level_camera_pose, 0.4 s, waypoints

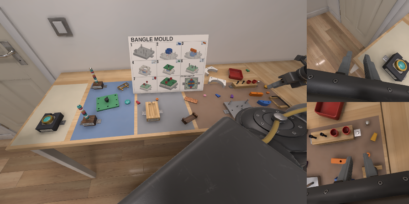R 655 422 491, -11 90 42, 98 3 18, 26. L -583 381 154, -52 67 53, 72 0 70, 29. Base. Head -35 48. Camera 488, 0 75 66, 100 0 0
R664605373489590542598503518026 L354595289448567553572500570029 B500500500 E500500

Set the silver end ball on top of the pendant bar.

R669613394495587549600500509026
